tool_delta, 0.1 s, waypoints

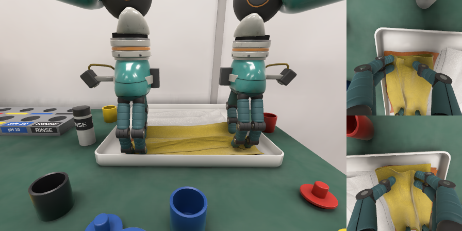R 132 153 311, 1 100 4, -1 4 -100, 39, tips 0 -27 146, 12 30 146, -12 28 146. L -65 152 284, 0 100 4, 1 -4 100, 38, tips 0 26 146, 12 -29 147, -12 -29 146. Base. Head 0 20. Camera 998, 0 34 94, 100 0 0

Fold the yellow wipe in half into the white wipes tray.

R500499500500500500511t500495500i500508501m500506500 L500503501500500501511t500505500i500494500m500493501 B500500500 E502500
